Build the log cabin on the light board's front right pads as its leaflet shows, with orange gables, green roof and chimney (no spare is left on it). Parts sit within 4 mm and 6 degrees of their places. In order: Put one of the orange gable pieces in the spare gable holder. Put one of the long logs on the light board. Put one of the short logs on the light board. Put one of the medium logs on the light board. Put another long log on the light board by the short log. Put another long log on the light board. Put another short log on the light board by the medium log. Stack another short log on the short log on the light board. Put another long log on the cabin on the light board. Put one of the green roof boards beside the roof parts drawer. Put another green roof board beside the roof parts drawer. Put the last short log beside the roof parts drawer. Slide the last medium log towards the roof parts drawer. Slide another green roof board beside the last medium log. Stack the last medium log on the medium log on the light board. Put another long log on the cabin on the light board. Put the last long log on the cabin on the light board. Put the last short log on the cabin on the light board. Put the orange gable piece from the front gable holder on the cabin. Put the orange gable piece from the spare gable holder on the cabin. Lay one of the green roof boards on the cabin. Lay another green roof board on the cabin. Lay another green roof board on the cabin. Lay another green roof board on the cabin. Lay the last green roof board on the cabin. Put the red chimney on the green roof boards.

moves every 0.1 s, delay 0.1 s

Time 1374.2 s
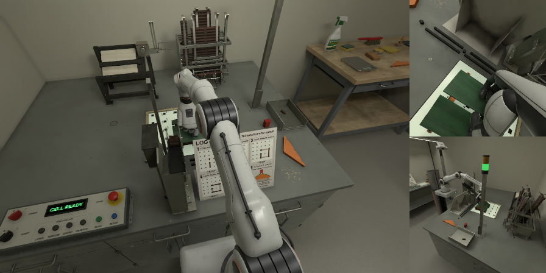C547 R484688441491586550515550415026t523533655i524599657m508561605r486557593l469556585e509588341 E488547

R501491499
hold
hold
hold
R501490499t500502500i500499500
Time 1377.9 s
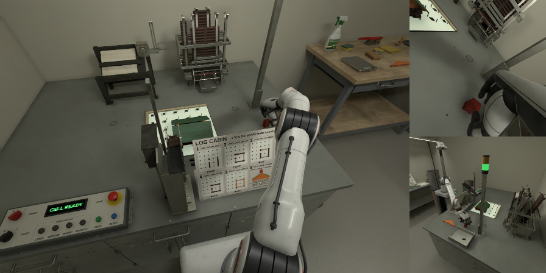C547 R599701465520598507467500594022t523536654i524597656m509561605r486557594l469556585e565598342 E488547

hold
hold
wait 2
R498499499
hold
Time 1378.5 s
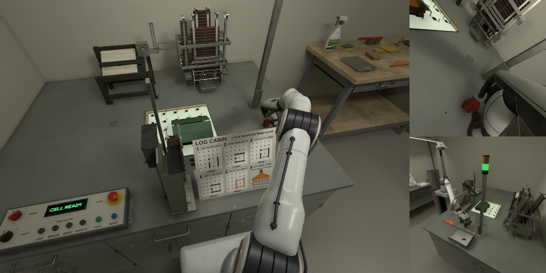C547 R599701465520598508465499594022t523536654i524597656m509561605r486557594l469556585e566598342 E488547

hold
hold
R498505499
R498511500
R498514499
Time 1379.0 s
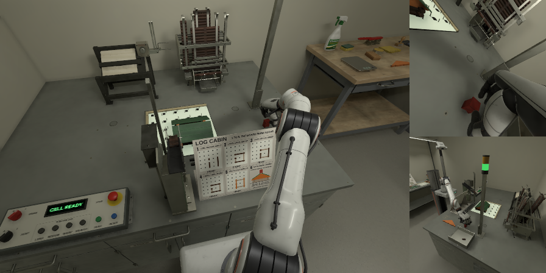C547 R599702465520598508465499594022t523536654i524597656m509561605r486557594l469556585e565598342 E488547

R499511499
R499507499
R500505499
hold
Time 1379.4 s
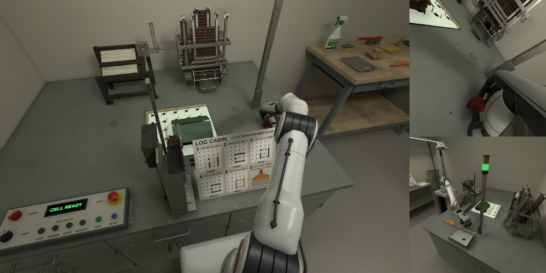C547 R598707465520598508465500594022t523536654i524597656m509561605r486557594l469556585e566602343 E488547

hold
R499498499
hold
Rt500503500i500497500
Rt501505500i501495500
